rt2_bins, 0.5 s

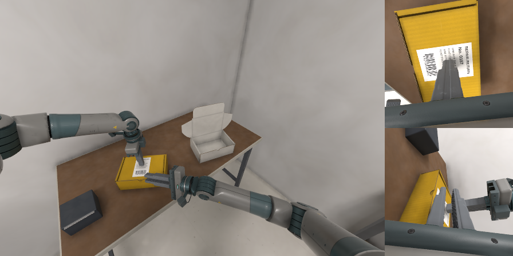R 536 154 133, 36 92 -18, 43 1 90, 13. L 651 213 99, 0 0 -100, 100 2 0, 0. Base. Camera 141 -7 704, 79 -6 -61, -8 -100 0

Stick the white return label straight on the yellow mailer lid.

0 129 128 128 128 128 128 229 120 128 137 128 128 128 254 128 128 128
